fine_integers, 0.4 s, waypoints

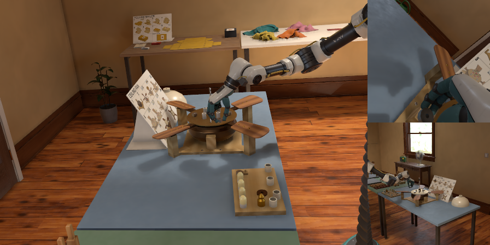R 454 -588 917, 0 2 -100, 86 -52 -2, 18, tips 14 31 124, 23 64 125, 5 63 125, -10 43 56, -22 41 51. Base. Camera 1436 533 1524, -54 -75 -38, -79 61 -9
45412,-58846,91724,-27175,-15306,-112,1786,1403,3066,12424,2326,6363,12478,544,6342,12508,-1007,4306,5582,-2172,4148,5104,0,0,0

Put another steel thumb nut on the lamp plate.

43803,-66797,92585,-28051,-14199,-66,314,1520,4345,12105,2240,5778,12318,542,5641,12243,-1019,4341,5556,-2104,4065,5183,-2,4,-1
